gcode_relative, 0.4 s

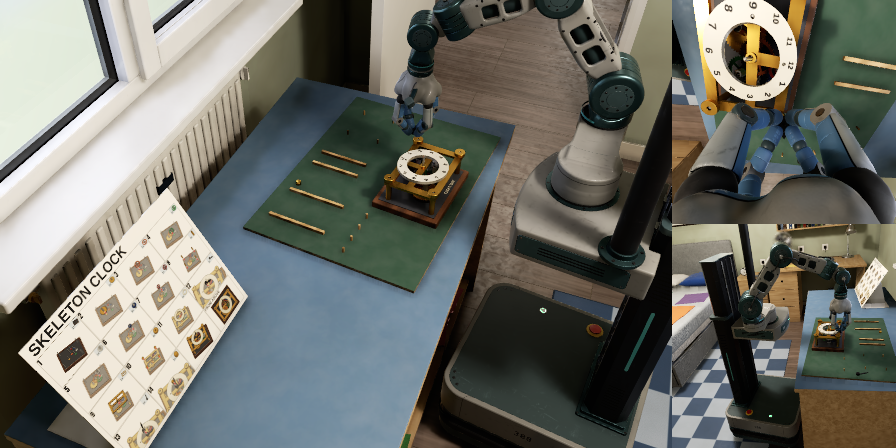R 495 -36 141, 1 0 -100, 83 -55 1, 12, tips 0 -16 157, 16 0 157, 0 15 157, -16 0 158. Base. Camera -13 1253 1139, 35 -62 -70, -87 -49 0

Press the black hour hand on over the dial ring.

G91 G1 X-48.3 Y41.1 Z14.3 A0.0 B-0.2 C-8.0 S0.0
